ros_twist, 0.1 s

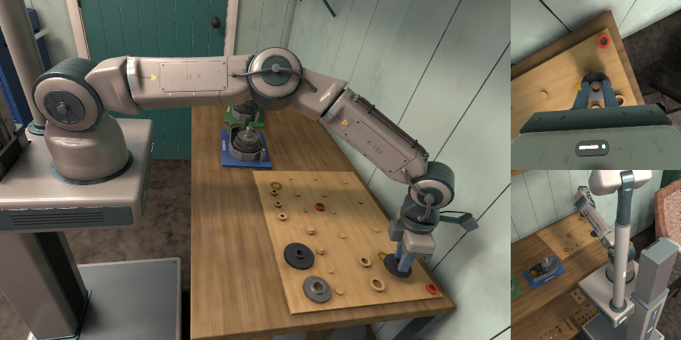R 748 -268 840, 19 -7 -98, -37 -93 -1, 25. Base. Camera 262 -574 1341, 24 77 -59, 97 -19 15

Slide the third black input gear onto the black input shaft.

twist: {linear: {x: -0.099, y: 0.207, z: 0.049}, angular: {x: -0.03, y: -0.02, z: 0.31}}
gripper: {position: 0.000}
cmd_vel: {linear: {x: 0.000, y: 0.000}, angular: {z: 0.00}}
